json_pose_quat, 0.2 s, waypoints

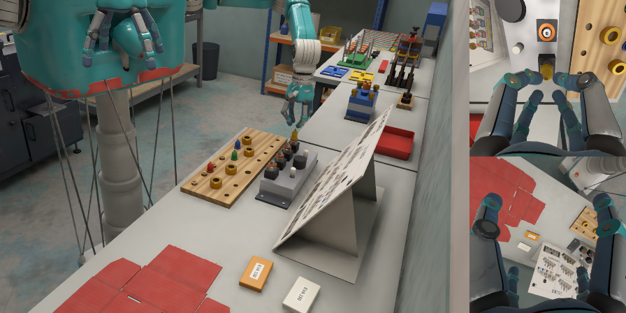R 416 -199 1242, 0 0 -100, 0 100 0, 126, tips 0 -73 123, 72 0 123, 0 72 123, -72 0 123. L 441 356 951, 0 -1 -100, -48 -88 0, 22, tips 0 18 123, 18 0 123, 0 -18 123, -17 0 123. Base. Camera 1009 -571 1434, -57 65 -50, 73 68 6
{"right": {"position": [0.416, -0.199, 1.242], "rotation": [0.001, 0.000, -1.000, 0.000], "gripper": 0.126, "thumb": [0.000, -0.073, 0.123], "index": [0.072, 0.000, 0.123], "middle": [0.000, 0.072, 0.123], "ring": [-0.072, 0.000, 0.123]}, "left": {"position": [0.441, 0.356, 0.951], "rotation": [0.002, 0.969, -0.245, 0.002], "gripper": 0.022, "thumb": [0.000, 0.018, 0.123], "index": [0.018, 0.000, 0.123], "middle": [0.000, -0.018, 0.123], "ring": [-0.017, 0.000, 0.123]}, "base": [0.000, 0.000, 0.000]}

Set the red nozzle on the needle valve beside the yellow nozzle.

{"right": {"position": [0.417, -0.199, 1.242]}, "left": {"position": [0.429, 0.334, 0.984], "rotation": [0.001, 0.969, -0.248, 0.000], "gripper": 0.029, "thumb": [0.000, 0.021, 0.123], "index": [0.022, 0.000, 0.123], "middle": [0.000, -0.022, 0.123], "ring": [-0.021, 0.000, 0.123]}, "base": [0.001, 0.000, -0.001]}
